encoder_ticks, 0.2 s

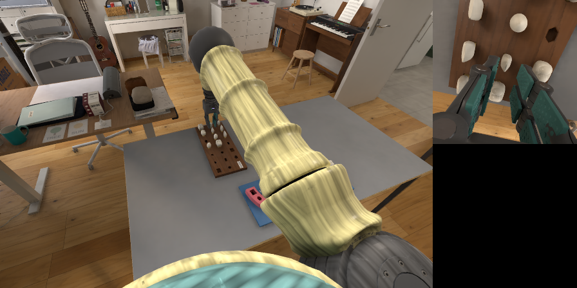R joints 106 6 -21 62 26 -48 -19, 911 -465 84, 0 0 -100, 19 98 0, 26. Torso joints 739. Base. Head -30 45. Camera 121 -42 810, 61 -35 -71, -50 -87 0
3252,2117,1805,2752,2346,1506,1830,26,739,0,0,2048,1707,2559

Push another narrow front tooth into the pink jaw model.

3251,2118,1805,2751,2346,1506,1830,26,739,0,0,2048,1706,2559
